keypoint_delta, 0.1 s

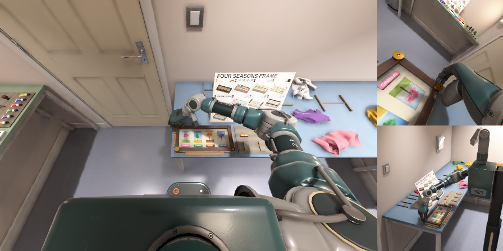R -63 663 347, 1 100 0, -100 1 -8, 27, tips 15 25 124, 23 67 125, 6 68 125, -11 43 56, -22 42 51. Base. Head 0 62. Camera 1495, 0 88 47, 100 0 0

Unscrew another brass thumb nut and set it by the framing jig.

R498500498500501486503501518t500500500i500500499m500500500r501499500l501499500 B500500500
